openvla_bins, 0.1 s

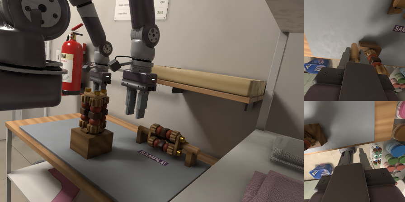R -50 34 604, -14 97 19, 77 23 -59, 31. L -244 -14 928, -14 97 19, 75 23 -61, 29. Base. Camera 405, 14 -97 -19

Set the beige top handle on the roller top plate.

128 128 128 128 128 128 84 130 117 121 132 98 123 66 128 128 128
